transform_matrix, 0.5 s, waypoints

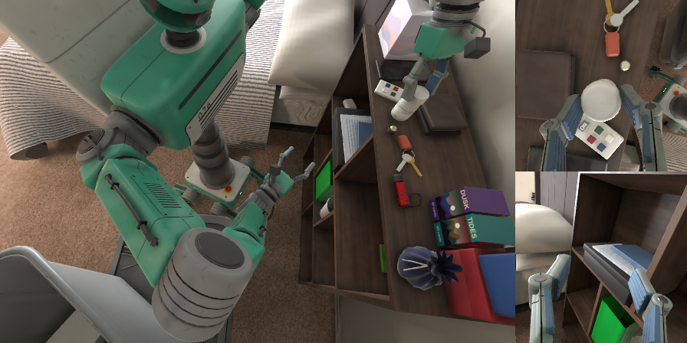R 388 -11 962, 25 97 -2, 97 -25 0, 66. L 562 136 1193, 26 -26 -93, -71 -70 0, 43. Base. Camera 398 -355 1582, -16 36 -92, 89 45 3
right matrix: 0.009 0.969 0.248 0.388 0.023 -0.248 0.968 -0.011 1.000 -0.003 -0.024 0.962; gripper: 0.066
left matrix: 0.653 -0.713 0.255 0.562 -0.662 -0.701 -0.265 0.136 0.368 0.004 -0.930 1.193; gripper: 0.043
base: 0.000 0.000 0.000

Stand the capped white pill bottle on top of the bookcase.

right matrix: 0.002 0.969 0.246 0.389 0.026 -0.246 0.969 -0.012 1.000 0.004 -0.026 0.962
left matrix: 0.653 -0.713 0.255 0.562 -0.662 -0.701 -0.265 0.136 0.368 0.004 -0.930 1.180; gripper: 0.033
base: 0.000 0.000 -0.001
